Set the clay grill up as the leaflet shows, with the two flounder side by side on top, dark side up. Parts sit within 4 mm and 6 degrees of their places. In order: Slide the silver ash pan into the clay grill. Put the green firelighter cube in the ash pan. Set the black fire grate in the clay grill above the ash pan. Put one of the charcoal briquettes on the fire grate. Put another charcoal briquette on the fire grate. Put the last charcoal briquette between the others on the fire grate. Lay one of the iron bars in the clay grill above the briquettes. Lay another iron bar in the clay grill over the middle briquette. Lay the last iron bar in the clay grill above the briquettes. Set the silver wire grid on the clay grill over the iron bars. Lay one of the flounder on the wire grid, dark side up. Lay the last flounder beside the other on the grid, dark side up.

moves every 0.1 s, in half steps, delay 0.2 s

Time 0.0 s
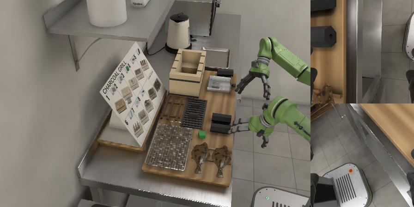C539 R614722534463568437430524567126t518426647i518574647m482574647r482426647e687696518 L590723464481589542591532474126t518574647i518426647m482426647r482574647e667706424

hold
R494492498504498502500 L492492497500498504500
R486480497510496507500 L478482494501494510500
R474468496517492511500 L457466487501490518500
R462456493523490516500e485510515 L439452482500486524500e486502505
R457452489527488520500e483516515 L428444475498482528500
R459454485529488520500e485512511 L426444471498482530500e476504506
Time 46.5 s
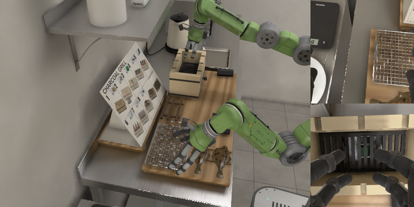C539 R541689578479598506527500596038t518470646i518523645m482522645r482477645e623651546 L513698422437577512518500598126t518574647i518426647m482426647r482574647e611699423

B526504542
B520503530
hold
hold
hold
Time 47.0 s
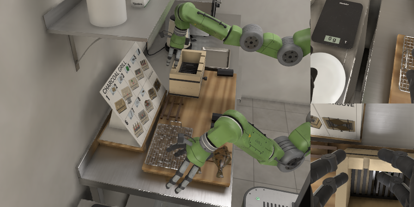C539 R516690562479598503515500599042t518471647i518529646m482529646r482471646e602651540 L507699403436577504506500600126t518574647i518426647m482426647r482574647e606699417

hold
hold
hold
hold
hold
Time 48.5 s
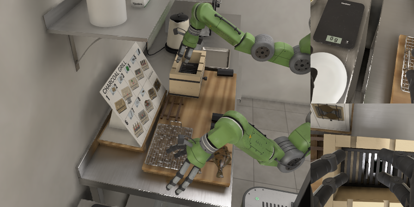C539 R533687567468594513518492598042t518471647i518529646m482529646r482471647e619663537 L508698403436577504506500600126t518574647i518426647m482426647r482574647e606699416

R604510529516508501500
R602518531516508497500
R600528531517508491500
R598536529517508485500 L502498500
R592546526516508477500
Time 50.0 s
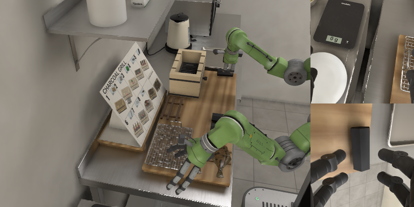C539 R594713585507588548515452586042t518471647i518529646m482529646r482471647e655688527 L509698403436577504506500600126t518574647i518426647m482426647r482574647e606699417

hold
R500508506
R497520512502500500500
R499532518
R501538520
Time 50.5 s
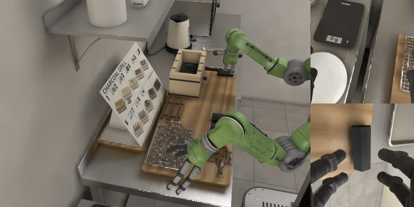C539 R594715585508588547515452586042t518471647i518529646m482529646r482471647e655689527 L509698403436577504506500600126t518574647i518426647m482426647r482574647e606699417

R503536520500500500500
R505532518
R503524514
R503518508
R504510504
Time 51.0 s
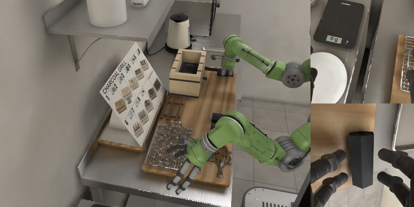C539 R594723590508587548515451586042t518471647i518529646m482529646r482471647e655693528 L509698403436577504506500600126t518574647i518426647m482426647r482574647e606699417

hold
hold
Rt500503500i500498500m500497500r500503500
Rt500506500i500496500m500495500r500505500
Ri500496500
Rt500506500i500496500m500495500r500505500
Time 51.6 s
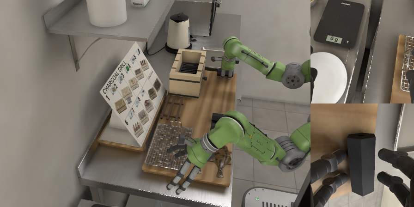C539 R594726592508587548515451586041t518472647i518529646m482529646r482471647e655693528 L509698403436577504506500600126t518574647i518426647m482426647r482574647e606699417

Ri500496500m500495500r500505500
Rt500502499i500499500m500499500r500501500
Rt500506498i500492498m500492498r500508498
Rt500512496i500484495m500484495r500515495
Rt500515495i500479493m500479493r500520493
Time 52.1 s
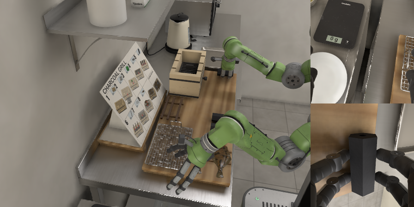C539 R594726592508587548515451586032t518477647i518526647m482525647r482476647e655694528 L509698403436577504506500600126t518574647i518426647m482426647r482574647e606699417

Rm500480493
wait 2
R502482500
R502466500
R502448498
R500436500
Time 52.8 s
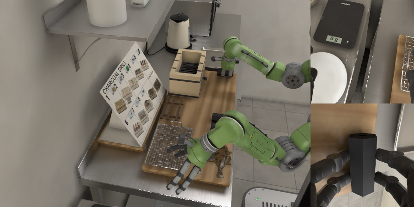C539 R594726592508587548515451586029t518479647i518524646m482523646r482478646e655693528 L509698403436577504506500600126t518574647i518426647m482426647r482574647e606699417

R494430500498500500500
R484430501496500500500
R468428502494502502500e452454525
R452422503492504501500e440440530 Le498502500
R440420502488502503500e434426531 Le496506500
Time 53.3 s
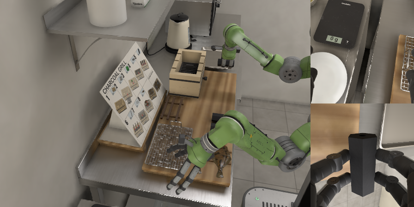C539 R592709592508588547515452587029t518479647i518524646m482523646r482478646e650686531 L509698403436577504506500600126t518574647i518426647m482426647r482574647e606699417

R434424501486502503500e432418531 Le496506500
R424432503486504503500
R414448502484504505500
R406470501481504507500
R402490503481504507500
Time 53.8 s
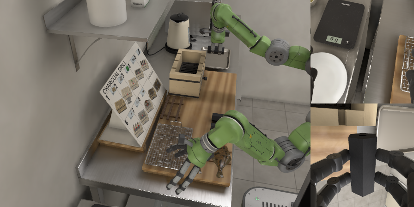C539 R577691592508592538518461590029t518479647i518524646m482523646r482478646e632666539 L509698403436577504506500600126t518574647i518426647m482426647r482574647e606699416

R410508502482502505500
R422518503486502505500
R442520502489502507500
R464516499494502506500
R484510499
